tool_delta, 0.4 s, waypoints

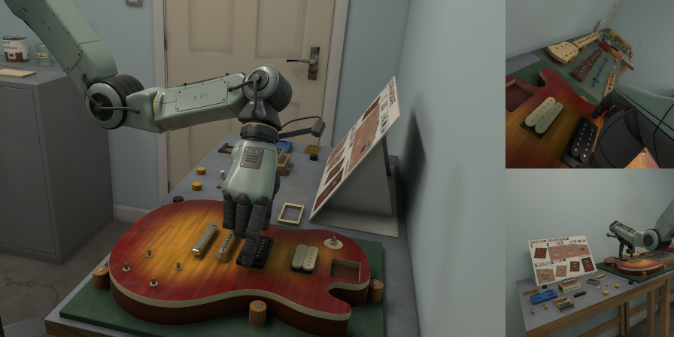R 27 413 668, 1 100 0, -25 0 -97, 67, tips 19 -3 149, 19 115 150, 8 52 90, -14 48 79. Base. Camera 498, 2 39 92, 100 -5 0

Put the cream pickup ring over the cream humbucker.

R501446474493526500499t500500500i500500500m500500500r500500500 B500500500
